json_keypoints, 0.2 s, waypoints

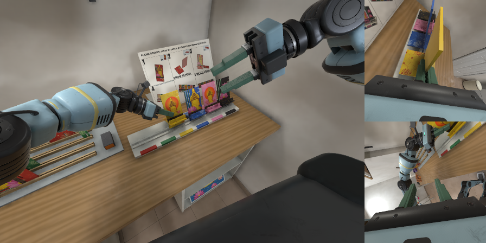R 426 -211 346, 22 81 -55, -12 -54 -83, 48. L 609 -125 99, -7 -84 -54, -90 -17 39, 3. Base. Camera 189 -27 510, 64 -24 -73, -34 -94 0
{"right": {"points": [399.5, -307.6, 412.1, 429.6, -192.6, 374.3, 421.6, -229.4, 317.5]}, "left": {"points": [617.9, -24.6, 163.7, 598.5, -127.5, 103.8, 619.5, -123.5, 94.7]}, "base": [0.0, 0.0, 0.000]}

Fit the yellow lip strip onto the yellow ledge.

{"right": {"points": [399.7, -308.5, 411.8, 429.8, -193.4, 374.2, 421.8, -230.1, 317.2]}, "left": {"points": [625.1, -41.1, 157.7, 607.0, -143.5, 97.1, 625.3, -140.0, 89.1]}, "base": [0.1, 0.2, 0.000]}
